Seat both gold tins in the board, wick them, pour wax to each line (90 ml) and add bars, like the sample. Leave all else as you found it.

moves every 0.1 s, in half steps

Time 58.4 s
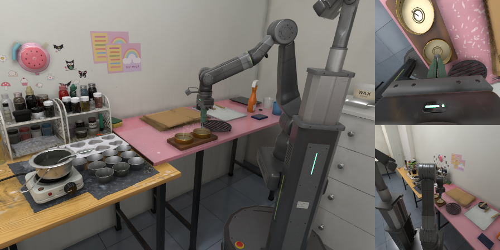C521 R528602538500600500470500595002e603491523

R501514501
R500524500
R500534500
R500538500
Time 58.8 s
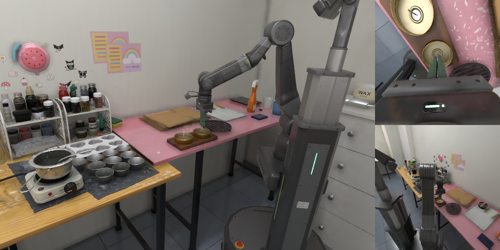C521 R527608538500600500470500595002e599492523

R501536501
R501528501
R501518501
R503510500
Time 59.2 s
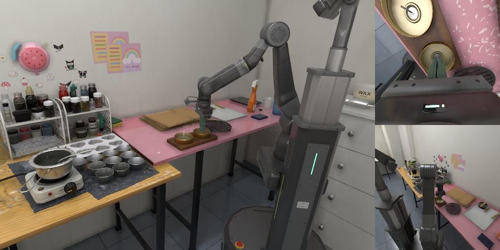C521 R527613538500600500470500595002e595494523

R503506500
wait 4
R501500501500500500523
hold
hold
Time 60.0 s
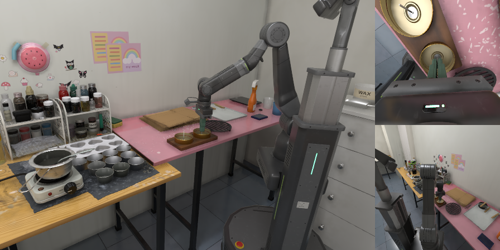C521 R527614538500600500470500595002e595494523

hold
hold
hold
hold
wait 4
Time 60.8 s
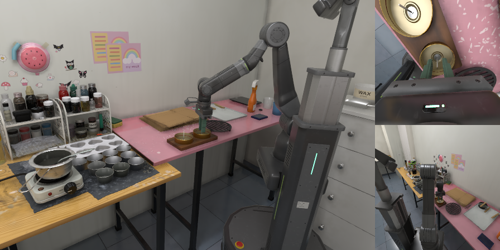C521 R527614538500600500470500595025e595494523

hold
R503494500e500494500
R503482500e500482500
R501466501e500468500
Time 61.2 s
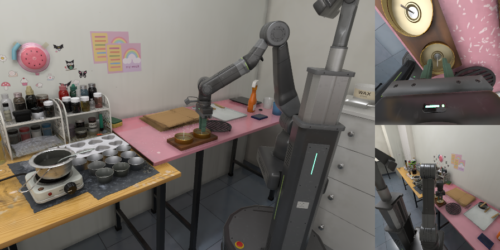C521 R527612538500600500470500595025e595492523

R501454501e503458500
R501446501e506456500
R500452500e503458500
R500460500e497460500
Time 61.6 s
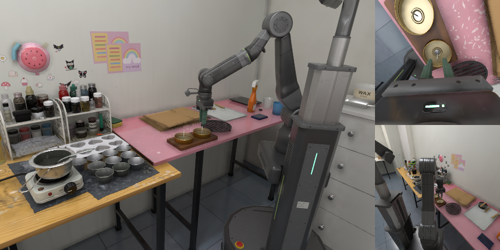C521 R527602538500600500470500595025e596483523

R503462500e497460500
R503458500e500458500
R501458501e500458500
R501460501e497460500
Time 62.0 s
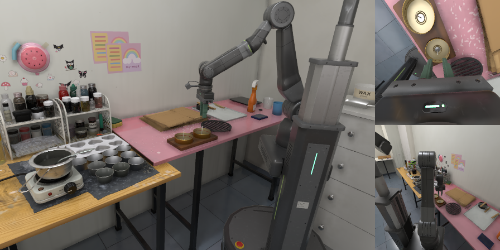C521 R527593538500600500470500595025e596474523

R501460501e499460501
R503462500e497460500
R503474500e492464500
R501488501
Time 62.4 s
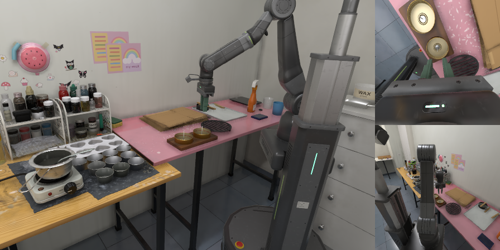C521 R527586538500600500470500595025e595466523

R501498501
hold
hold
hold
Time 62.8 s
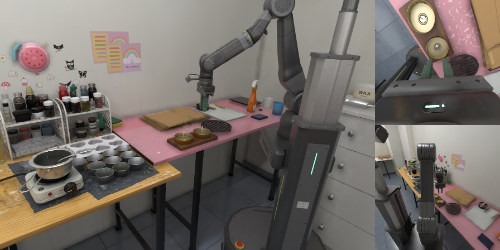C521 R527586538500600500470500595025e595465523

hold
B498503502
B493508508
B487516516
B480524524
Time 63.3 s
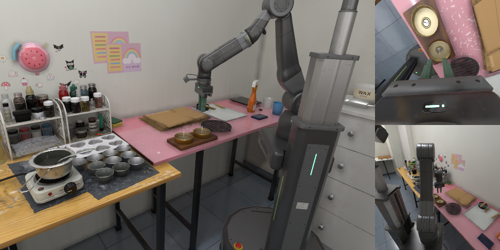C521 R523586533500600500468500595025e591466520

B474531530
B468536536
B464541541
B460545546
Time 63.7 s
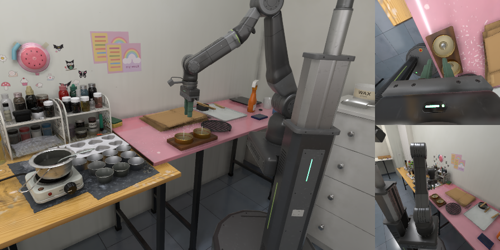C521 R505586509500600500458500591025e574466503

B457549549
B455551551
B454552552
B454551552
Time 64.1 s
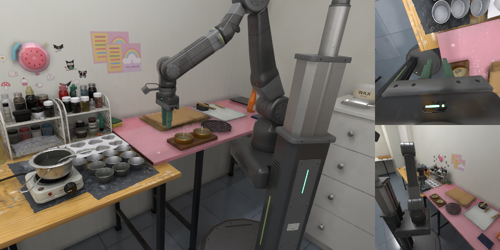C521 R484586472500600500445500584025e553465476

B455550551
B457548549
B460545546
B464541541
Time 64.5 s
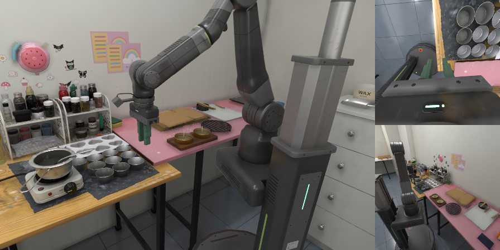C521 R469586432500600500434500575025e537465446

B469536535
B474530529
B481523523
B487515516
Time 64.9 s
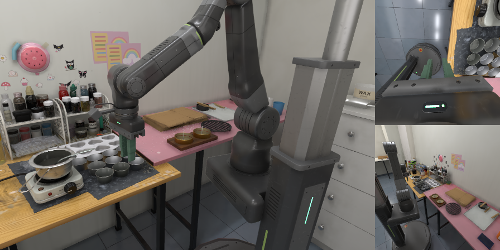C521 R463586406500600500427500568025e529465427

B494508508
hold
hold
hold
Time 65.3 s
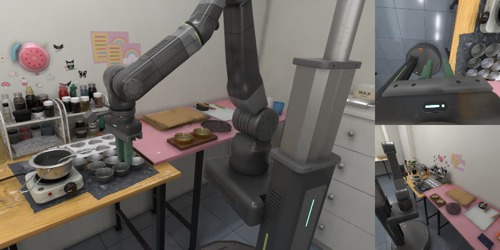C521 R462586403500600500426500567025e528465424

hold
hold
hold
hold
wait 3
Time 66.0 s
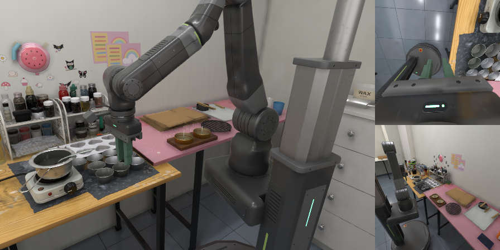C521 R462586403500600500426500567025e528465424

hold
hold
hold
hold
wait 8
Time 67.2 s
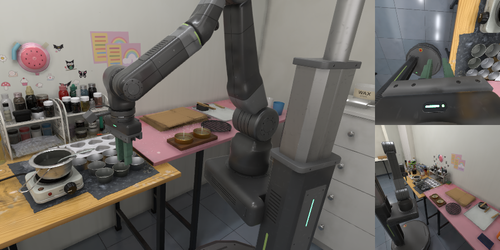C521 R462586403500600500426500567025e528465424

hold
hold
hold
hold
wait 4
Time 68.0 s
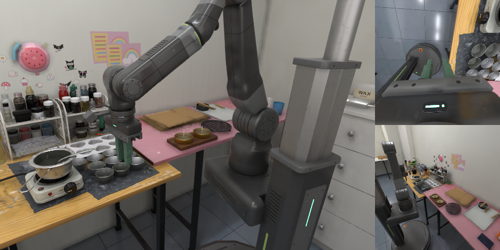C521 R462586403500600500426500567025e528465424

R495476505
R483456514500502500504
R455460535503508497500
R428478551506514492507
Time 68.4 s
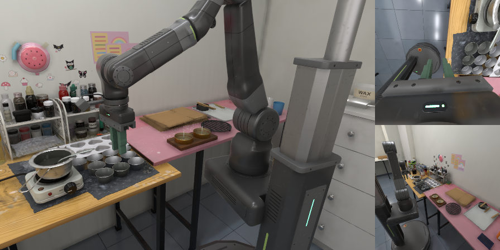C521 R456579408502600502429500570028e528465426

R411494561506518490500
R410500564506518492503
R412500565506516492500
R414500563506516492503
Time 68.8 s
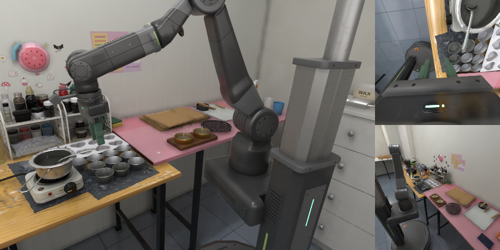C521 R436579421509599505438501579038e512472428

R421500557507514494500
R431500548507512494500
R445500539505510497500
R458500532503508497500
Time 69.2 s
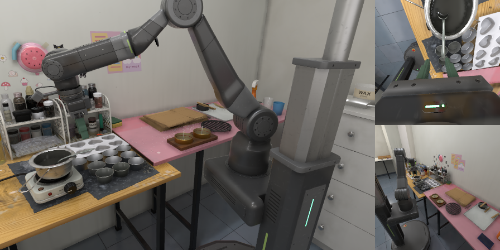C521 R422579431514599509445500584038e499481430

R470498523502506498500
R481498515502504500500
R490500509
R495500503500502500500
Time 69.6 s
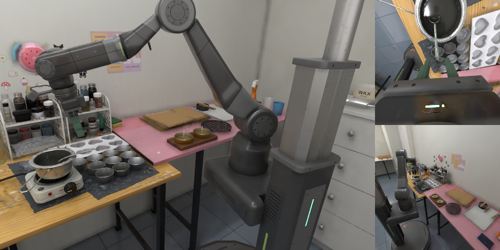C521 R418579433515598509448500585038e494485431

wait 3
R502498502
hold
R504498501
hold
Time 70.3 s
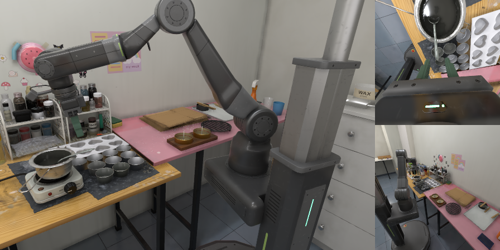C521 R418579434516598509448501585038e494485431

R502498500
hold
hold
hold
R504514501502500502496
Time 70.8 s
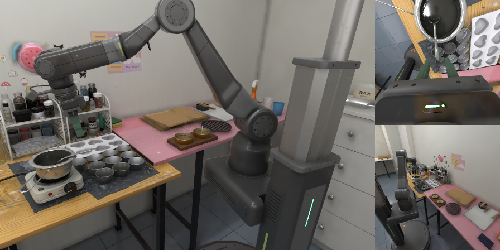C521 R418579433515598509448500585038e494485431

R506534501
R506554499
R506564499
R504560499
